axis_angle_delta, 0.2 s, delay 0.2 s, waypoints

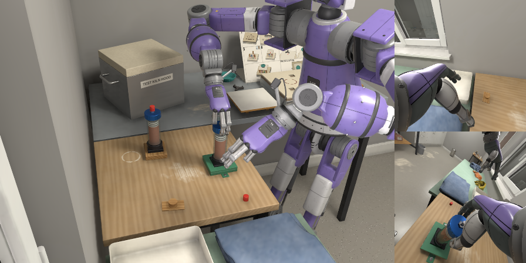R 369 -102 168, 0 0 -100, 41 91 -1, 63, tips 15 8 124, 24 85 125, 6 85 126, -10 41 65. L 511 139 254, 9 -49 -87, -98 -18 0, 96, tips 15 9 124, 23 -103 125, 6 -103 125, -10 -40 66. Base. Camera 1072 714 818, -50 -68 -53, -81 59 0

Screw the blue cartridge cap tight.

right position: 0.1 0.0 0.0; rotation: 0.00 0.00 1.00 42.0; thumb: 0.0 0.0 0.0; index: 0.0 0.0 0.0; middle: 0.0 0.0 0.0; ring: 0.0 -0.1 0.1
left position: 0.0 0.0 0.0; gripper: 9.6; thumb: 0.0 0.0 0.1; index: 0.0 0.0 0.0; middle: 0.0 0.0 0.0; ring: 0.0 0.0 0.0
base: 0.0 0.0 0.0
